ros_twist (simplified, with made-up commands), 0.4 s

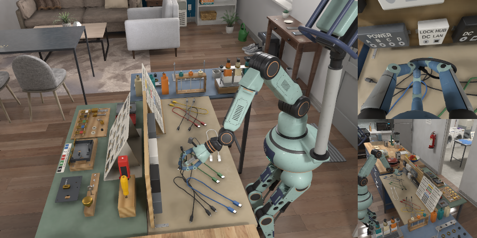R 588 209 984, 81 4 -59, -31 -82 -48, 3, tips 0 -3 144, 12 4 145, -12 6 146. Base. Camera 706 1237 1965, -9 -82 -57, -99 12 -2

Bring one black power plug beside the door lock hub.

twist: {linear: {x: 0.036, y: -0.032, z: -0.028}, angular: {x: 0.83, y: 0.03, z: -0.84}}
gripper: {position: 0.000}
thumb: {thumb_x: 0.000, thumb_y: 0.000, thumb_z: 0.000}
index: {index_x: 0.000, index_y: 0.000, index_z: 0.000}
middle: {middle_x: 0.000, middle_y: 0.000, middle_z: 0.000}
cmd_vel: {linear: {x: 0.000, y: 0.000}, angular: {z: 0.000}}
